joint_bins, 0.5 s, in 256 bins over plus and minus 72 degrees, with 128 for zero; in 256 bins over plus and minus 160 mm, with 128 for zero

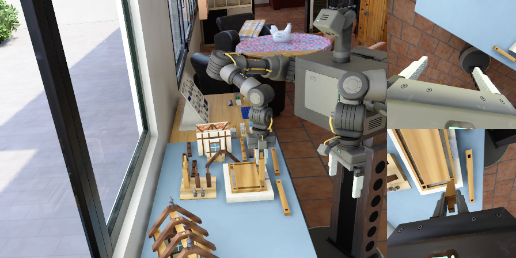R joints 106 8 -109 122 -67 4 141, 395 -66 169, 0 0 -100, -88 47 0, 21. L joints 143 51 -132 116 -78 28 131, 442 400 335, 0 0 -100, -26 -97 0, 110. Torso joints 722. Base. Camera 1198 1054 978, -38 -82 -42, -89 45 -10

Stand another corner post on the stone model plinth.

128 127 128 128 128 128 129 0 128 128 128 128 128 128 128 255 128 128 128 128
